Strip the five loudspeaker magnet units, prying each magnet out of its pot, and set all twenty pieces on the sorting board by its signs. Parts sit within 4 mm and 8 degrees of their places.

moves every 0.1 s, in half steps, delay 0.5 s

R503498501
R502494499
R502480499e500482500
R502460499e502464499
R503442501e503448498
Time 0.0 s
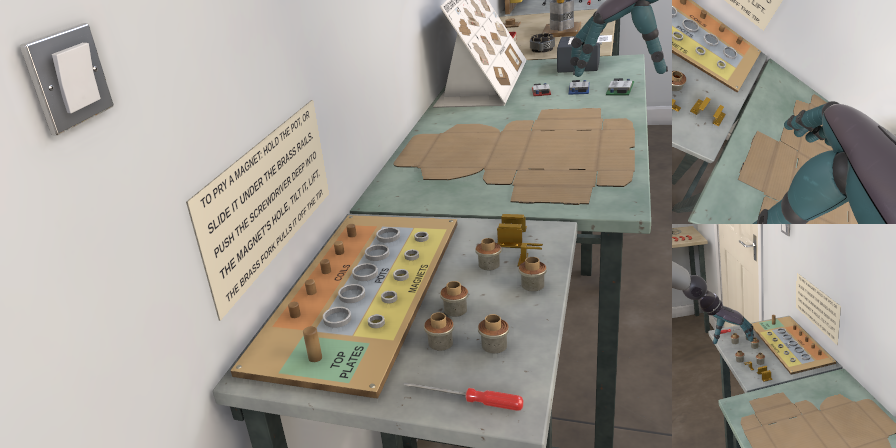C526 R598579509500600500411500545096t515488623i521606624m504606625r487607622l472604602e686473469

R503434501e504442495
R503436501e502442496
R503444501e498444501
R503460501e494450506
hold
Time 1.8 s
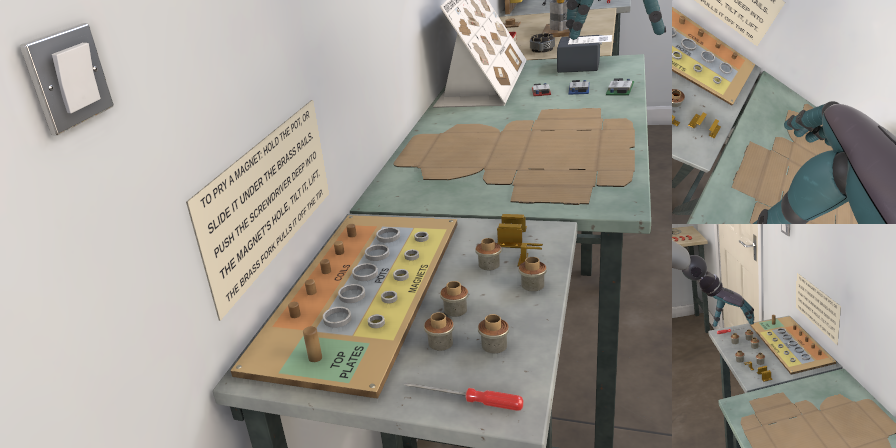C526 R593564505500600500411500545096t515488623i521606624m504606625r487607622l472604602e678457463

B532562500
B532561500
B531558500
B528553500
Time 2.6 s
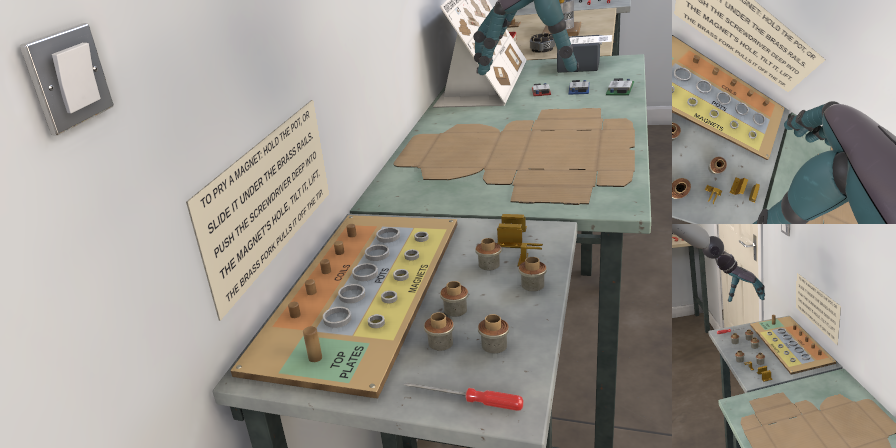C526 R549564474500600500411500545096t515488623i521606624m504606625r487607622l472604602e635457432

B504508500
hold
hold
hold
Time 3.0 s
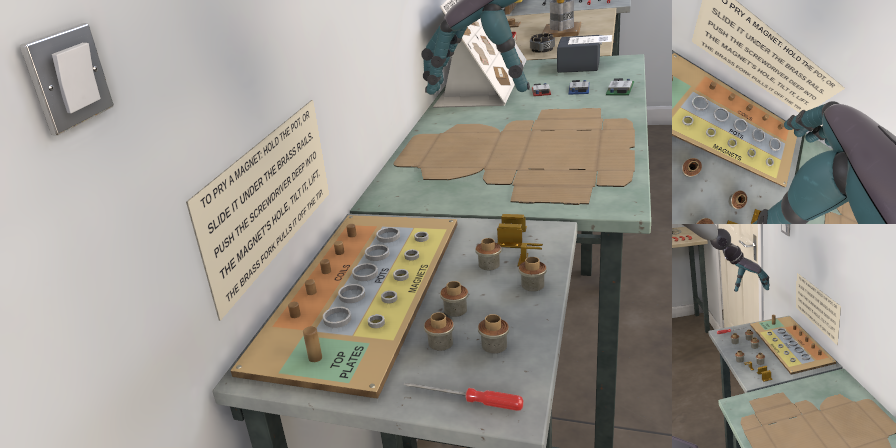C526 R532564462500600500411500545096t515488623i521606624m504606625r487607622l472604602e620457421

hold
hold
Rr500499500
Ri501500500m501500500r500482501l500495503
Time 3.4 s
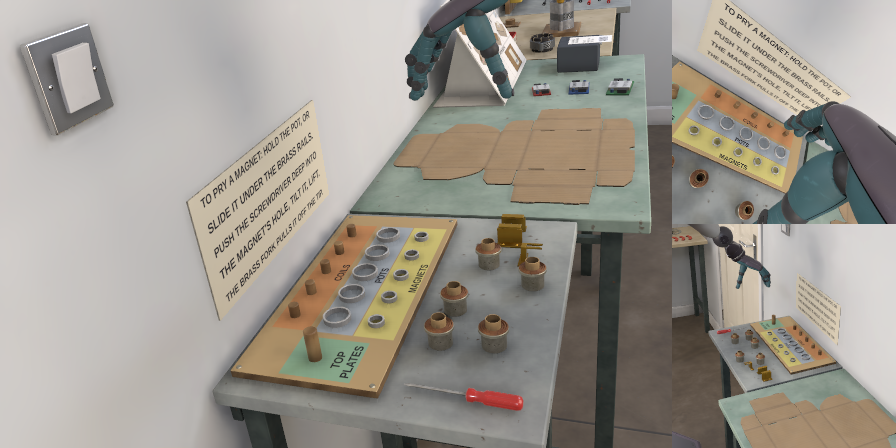C526 R530564460500600500411500545096t515488623i521606624m504606625r487607622l472604602e618457420

Ri502500500r501452490l503467506
Rm502500500r502437461l507440489
Ri502500500r502455449l507442460
Rr502481459l502469454
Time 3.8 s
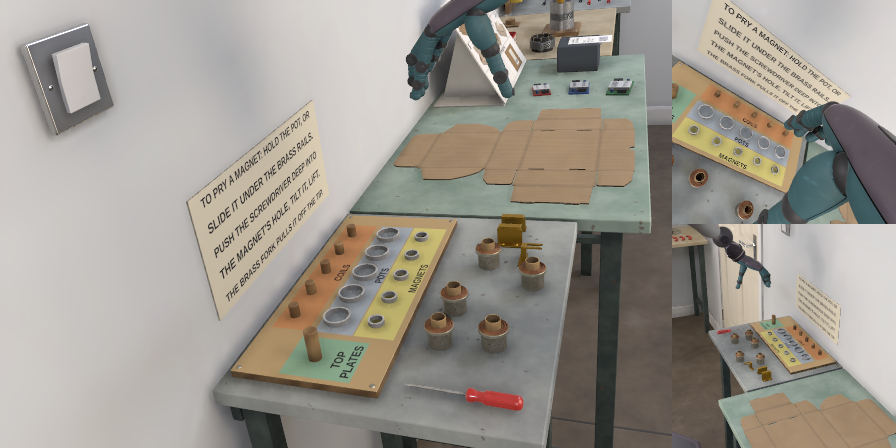C526 R530564460500600500411500545096t515488623i521606624m504606625r487607622l472604602e618457420

Rr501497482l501494468
Rr500499496l501501491
Rr500500495l501500496
R502502503
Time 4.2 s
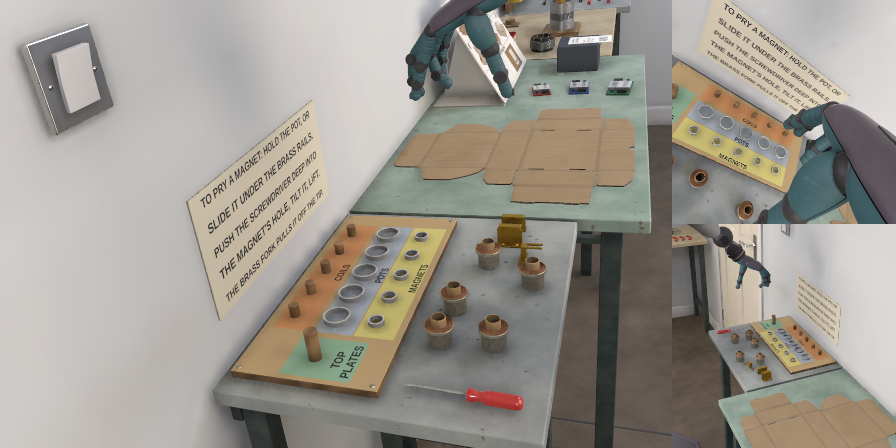C526 R530564460500600500411500545096t515488623i523605624m505606625r488559611l476570608e618457420

R501508513501504502500
R500520528502506503500
R497534543503510505500
R495550556504512507500
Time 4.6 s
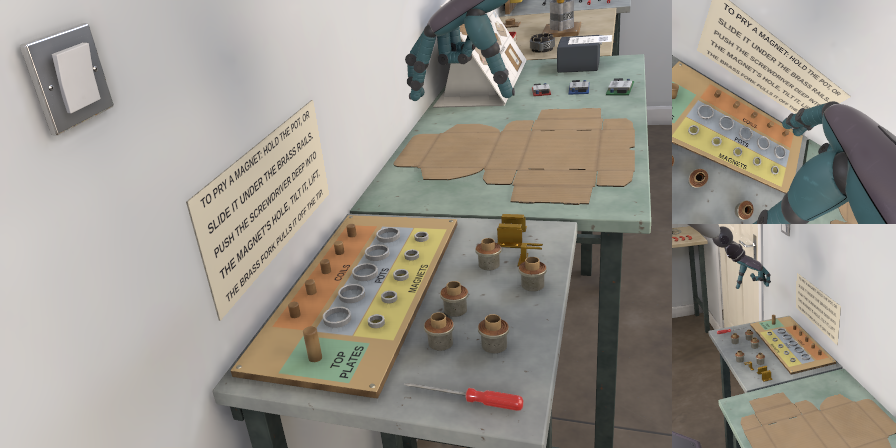C526 R530564460500600500411500545096t515488623i524605624m506606625r490539570l479539562e618457420

R497566566507512508500
R496580569507510508500
R499594567507508508500e415536549
R504602560506504506500e402544542
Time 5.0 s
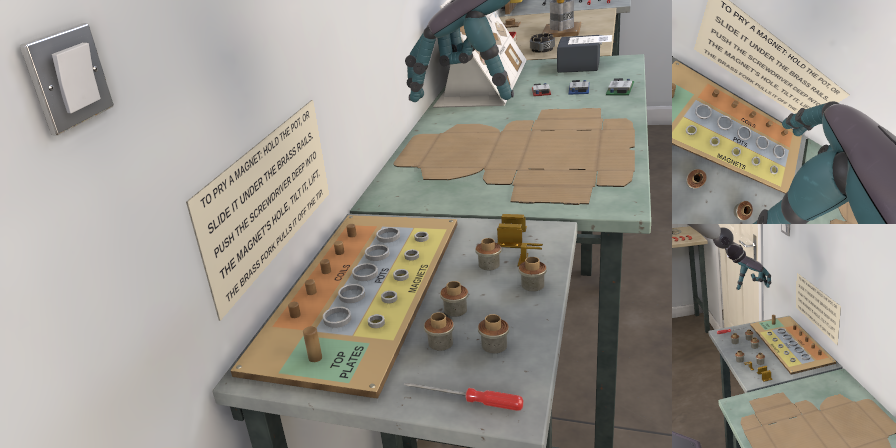C526 R529566463499600501411499547096t515488623i524605624m506606625r490540566l479539560e615458422

R509608548505498504500e391550530
R513608532504490502500e386556519
R520604519502486499500e384560506
R525596507498482497500e389562495
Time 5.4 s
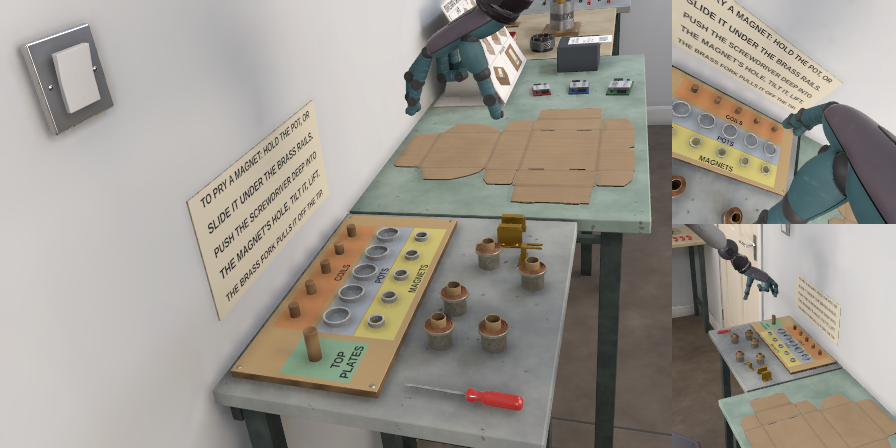C526 R528575472496600503414495551096t515488623i524605624m506606625r490540566l479539560e608461428

R529584498496482493500e396562488
R532572491495482491500e408558481
R532556487494482490500e425550478
R528542489493486492500e442542480
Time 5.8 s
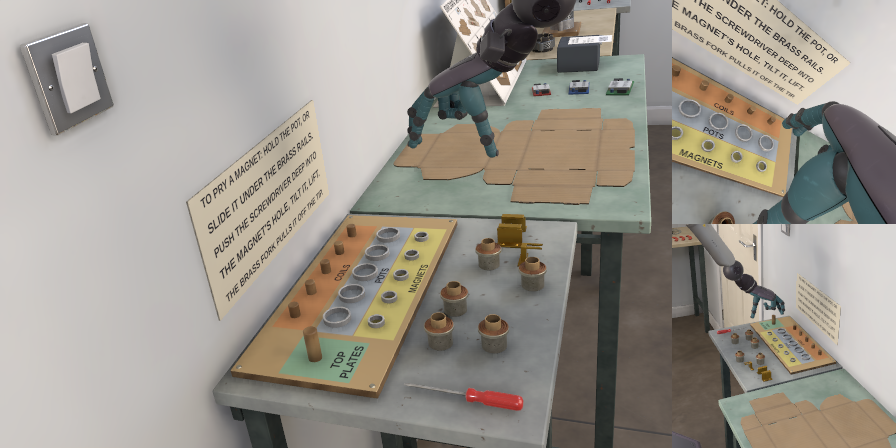C526 R529594481493600506414491551096t515488623i524605624m506606625r490540566l479539560e588471435

R520526491494490494500e462530485
R513514495e477518492
R508506498
hold
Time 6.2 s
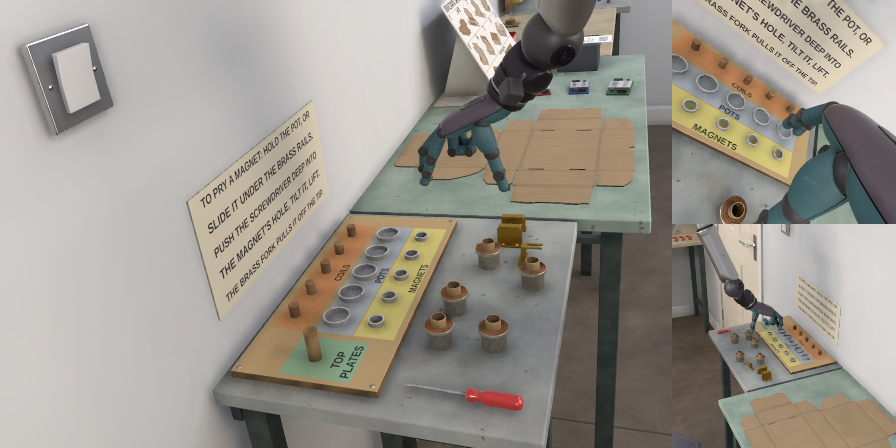C526 R533608481496600503409495542096t515488623i524605624m506606625r490540566l479539560e573480432

hold
hold
hold
hold
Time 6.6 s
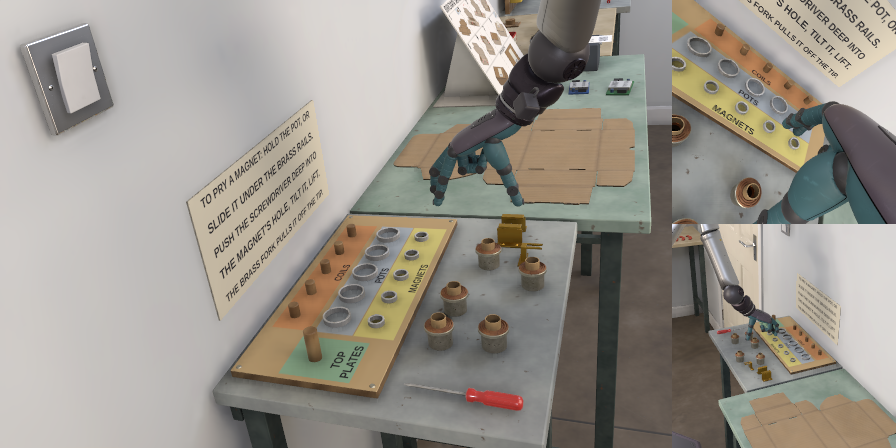C526 R536612479499600500407500537096t515488623i524605624m506606625r490540566l479539560e568484431

R504498500
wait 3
R504502502t500501500i500499500m500499500
R510516506t500512501i500485501m500488500
R515534510499498498500
R519548512t500514501i500487500m500488500
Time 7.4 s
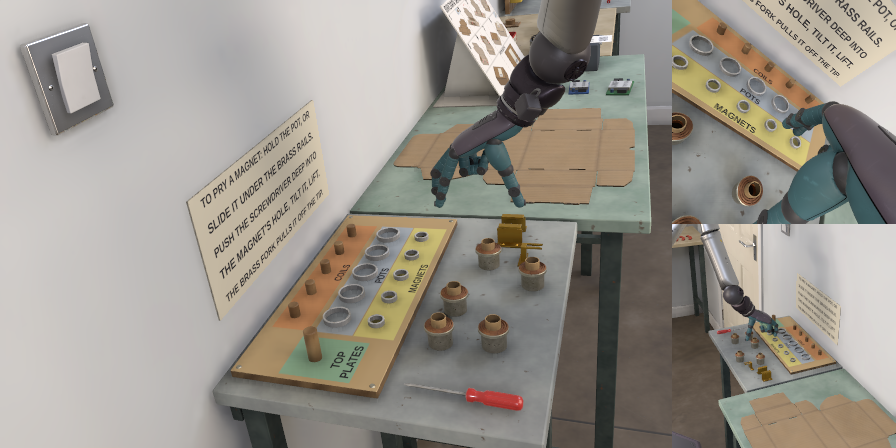C526 R537612479500600500407500537096t515488623i524605624m506606625r490540566l479539560e568484431

R516548512t500512500i500489500m500488500
R512534509t500513500i500488500m500488500
R507518505t500513500i500488500m500488500
Rt500512500i500488500m500488500
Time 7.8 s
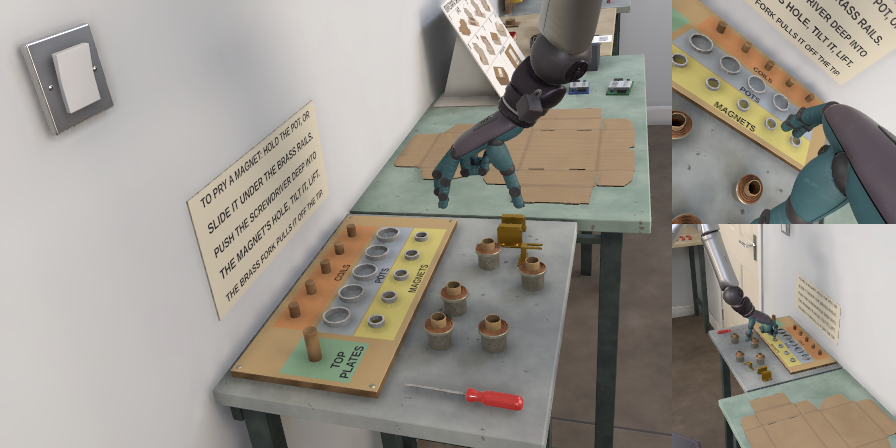C526 R538615480500600500407500537083t515497624i524593626m506597625r490540566l479539560e566485432

Rt500510500i500495500m500488500
Rt500508500i500495500m500495500
Rt500502500i500497500m500495500
Rt500503500
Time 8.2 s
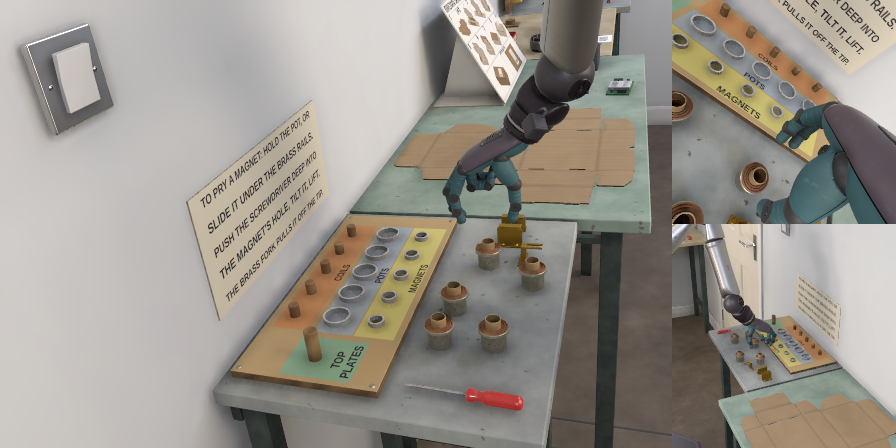C526 R539621481500600499407501536054t515512624i524579625m506583625r490540566l479539560e564491436

Rt500504499i500497499m500496499l500500499
R500516500t500501500i500499500m500499500l500501500
R500542500l500501500
R500560500t500499500l500500501
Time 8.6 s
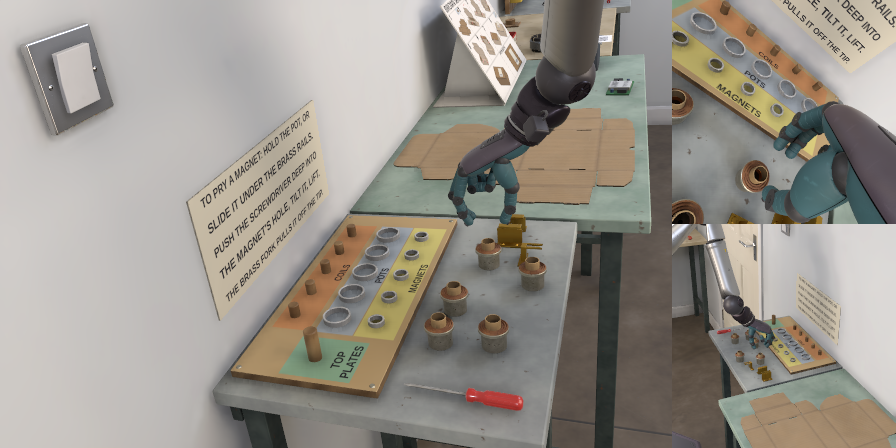C526 R539621482501600500407501536036t515522624i524572625m506573625r490540566l479539560e563491436

R500562500
R500544500e473544506
R502524499e481530499
Re491512496
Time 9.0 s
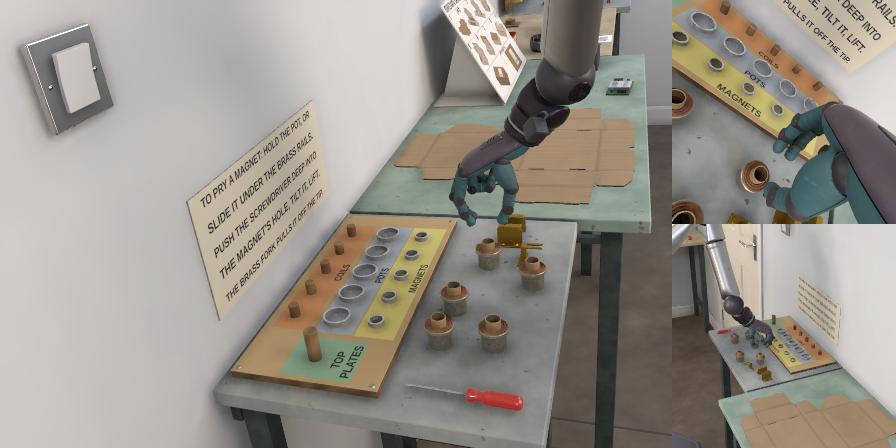C526 R539623482501600500407501536031t515523624i524570625m506571625r490540566l479540559e562493436

Rt500502500i500497500m500497500
Rt500504500i500495500m500495500
Ri500495500m500495500
Rt500504500i500495500m500495500
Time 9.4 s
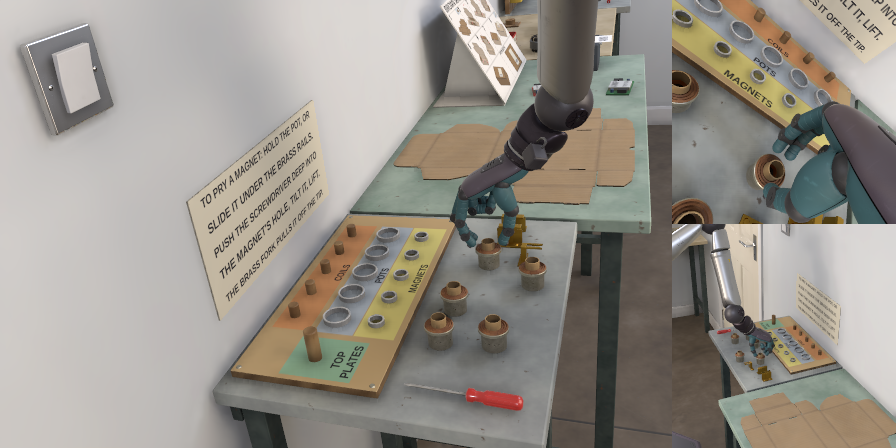C526 R539632482501600499407501536032t515523624i524570625m506571625r490540566l478539560e558501438

Rt500503500i500494500m500495500
Rt500503500i500494500m500495500
Rt500499501i500494500m500499500
Rt500499500i500494500
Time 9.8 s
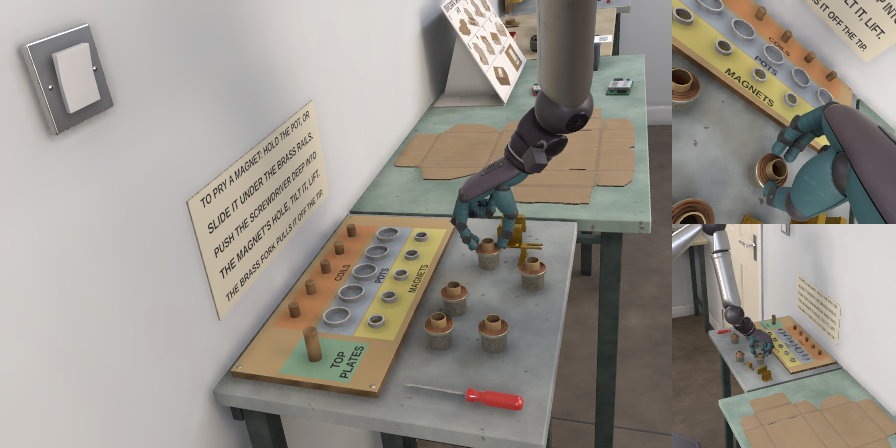C526 R539632482500600500407501536025t515526624i524566626m506566625r490540566l478539560e558501438

Rt500501500i500497500m500498499
Rt500506499i499497499m500496499l500500499
Rt501510498i499496498m500495498r500500497l501500497
R503488498
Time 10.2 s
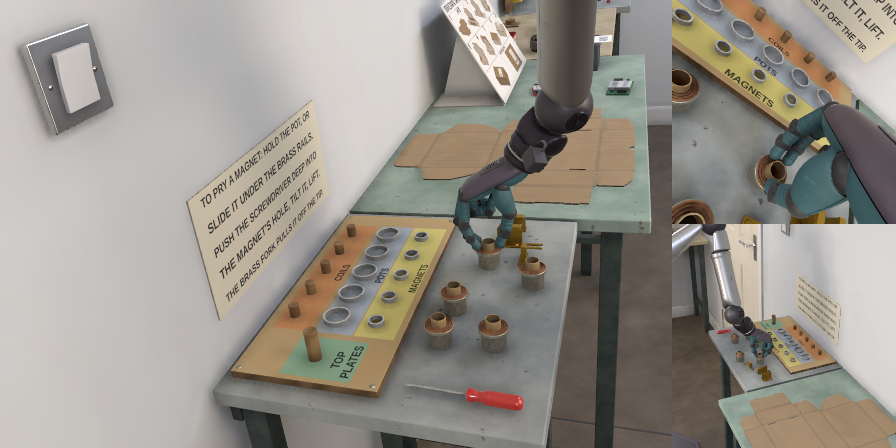C526 R539632482500600500407500536019t515527625i524560626m506564626r490540566l478539560e558501438

R502466499i499496498r500500497
R485446511500506500500t500508498r500500497l501500497
R462434526500514500500t500506499i499497499m500496499
R432446546500526500500r500501498l500500498
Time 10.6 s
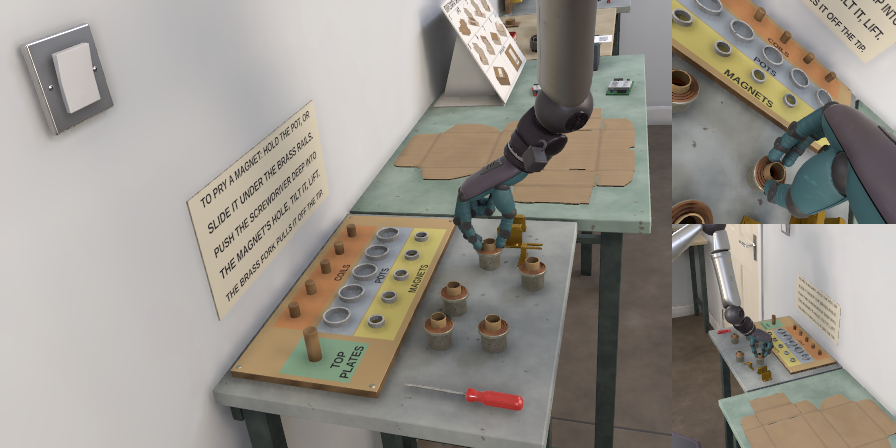C526 R539632482500600500407500536019t515527625i524559626m506563626r490540565l479539559e558501438

R407466562502534499500t501504499i499497499l500501499
R394486572502540499500t501505499i499496499r500501499
R387496576502544499500
R387500576501544502500t501506498m500498499r500501499l500501499
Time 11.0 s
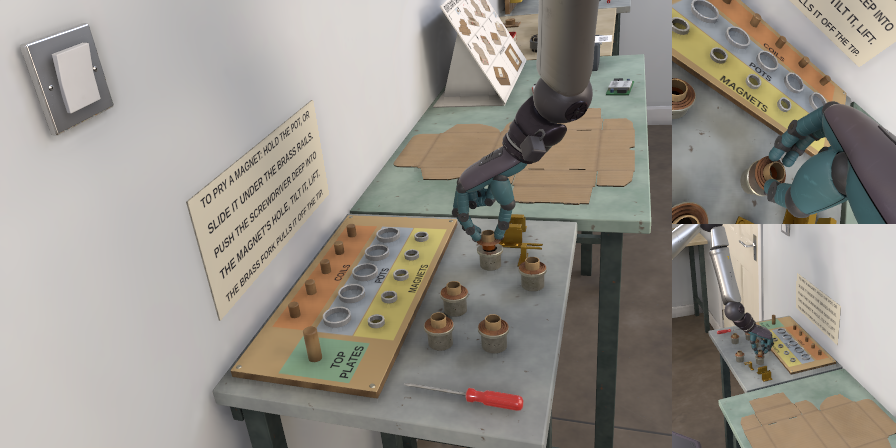C526 R537625483500600499408501538014t515530624i524558625m506560625r490540561l479539555e561495436

R384500575501544502500t501507498m500497499
R385498577501544502500t501508498i499495499r499501498l500501499
R384494580503544501500l500500499
R388492582503544501500l500500499
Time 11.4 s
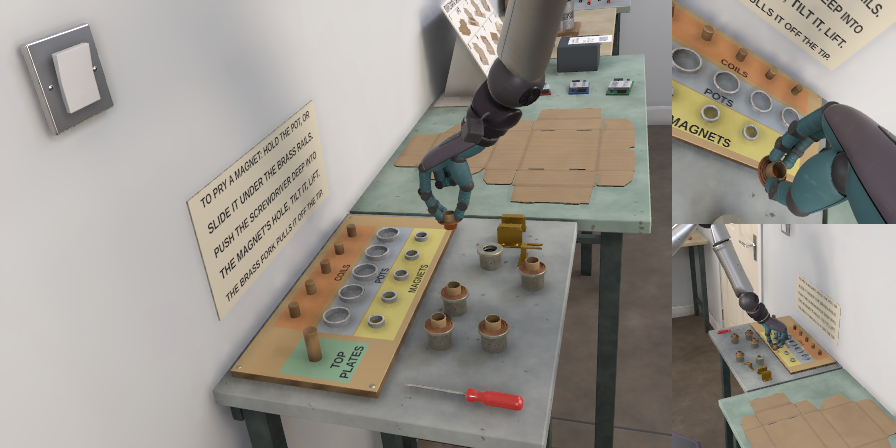C526 R521622493501600500417501556014t515530624i524558625m506560625r490541560l479540554e562495437

R390496577501544502500r500501499e488602555
R412514560501536502500e475604533
R442532540501524502500e473592518
R472536520e478564506
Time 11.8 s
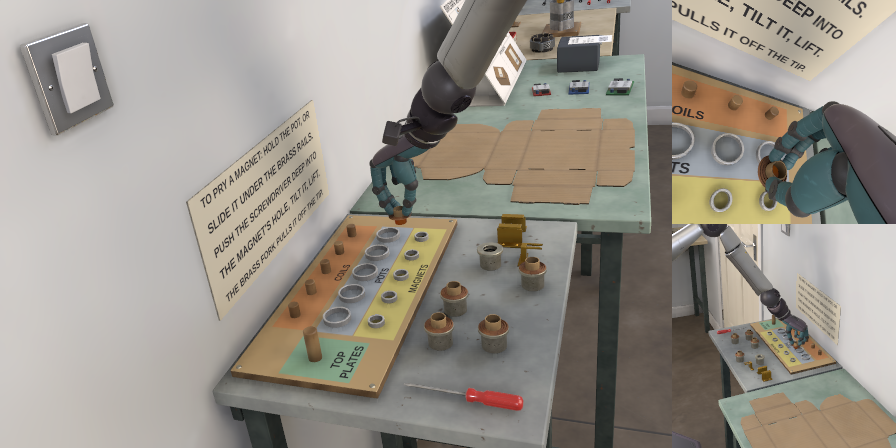C526 R505622504501600499431501572014t515530624i524558626m506559625r490541559l478541553e565499447

R490524506e485534497
R498510501
hold
hold
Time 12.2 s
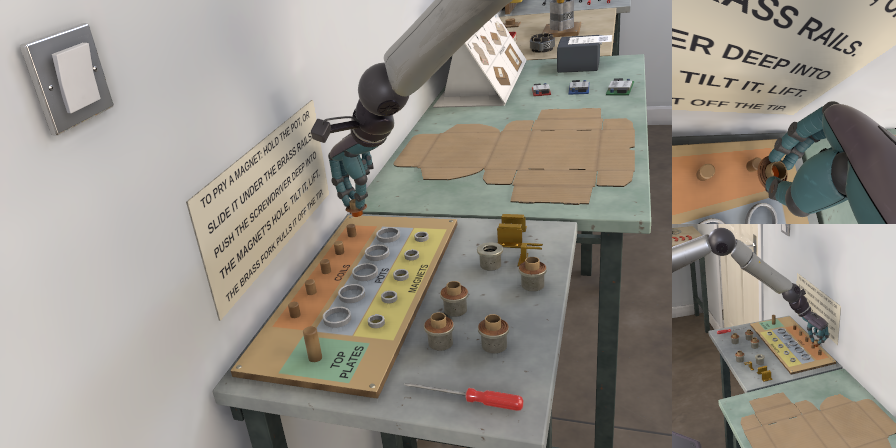C526 R487623516501600500450501587013t515530624i523558626m506559625r490542558l478541553e564517460

R502498499500500500500
hold
R502500499
R501506502
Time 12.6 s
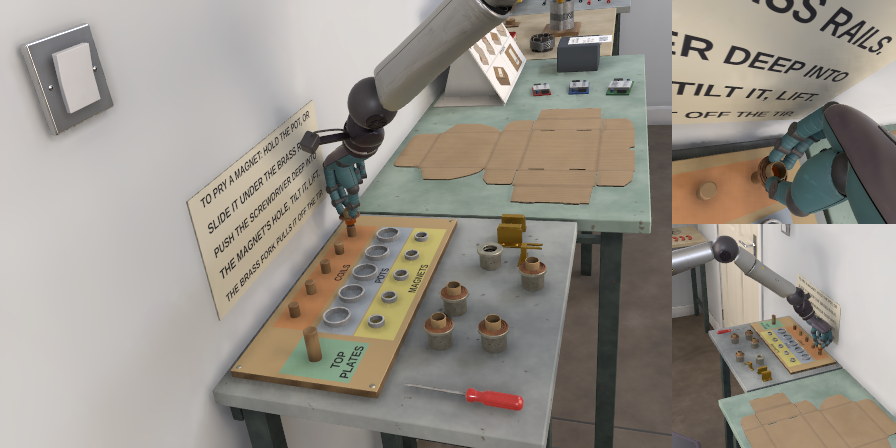C526 R485627517500600500451500587013t515530624i523558626m506559625r490542558l478541553e563521460

R501514502
R501518502
R503522501
R503530501
R503536501
R502522499
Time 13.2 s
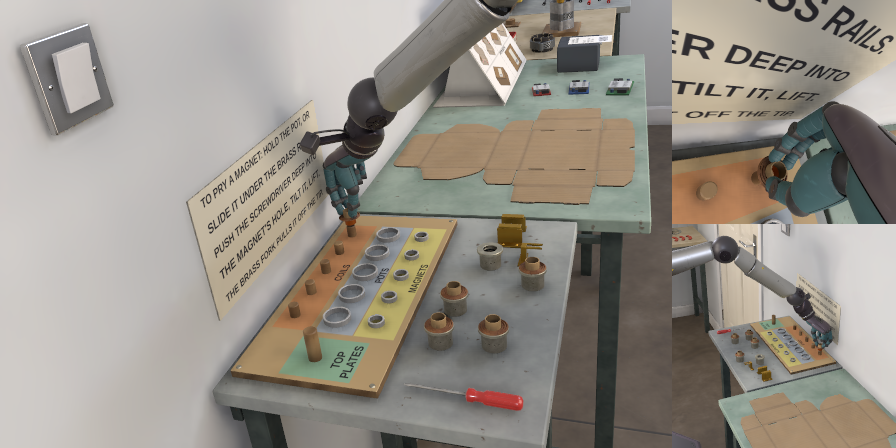C526 R485627517501600500451500587013t515530624i523558626m506559625r490542558l478541553e562522460

Rt500507498
hold
hold
R503502501t500505499i500498499m500499500
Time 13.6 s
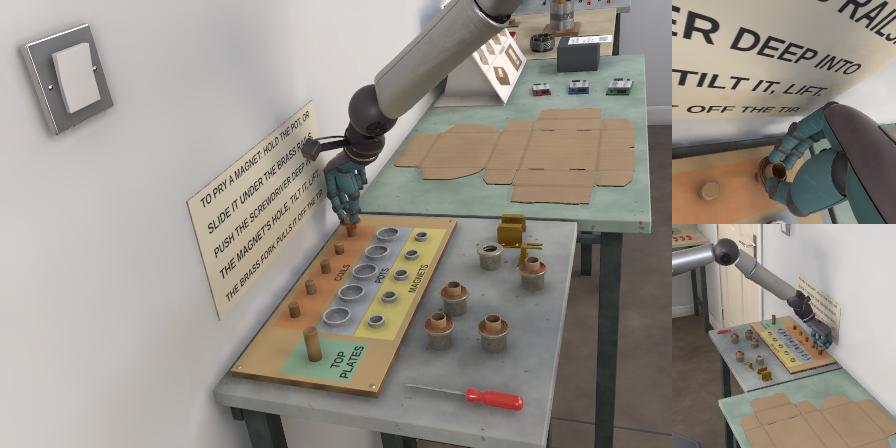C526 R485631518501600500451501587013t515530624i523557626m506558625r490542558l478541553e561525460

Rt500501500i500499500m500499500
Rt500499500i500502500m500502500
Rt500497500i500504500m500504500
Rt500494500i500510500m500509500r500500501l500500501
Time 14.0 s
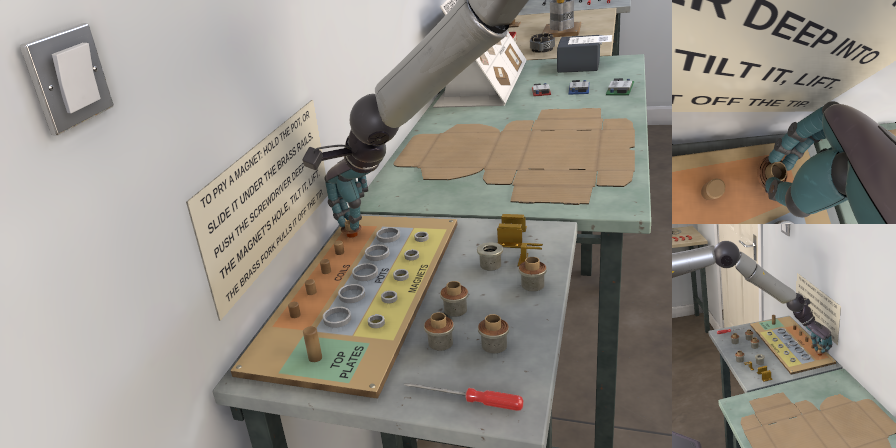C526 R485633518500600500451500587013t515529624i523557626m506558624r490542558l478541553e561526460

Rt501494500i501514500m500508500r500499504l500499503
Rt501496500i500515500r500499505l500499504
Rt501500500i500508500m500503501r500500504l500500503
R503488498t500494500i500508500m500509501r500500502l500500502
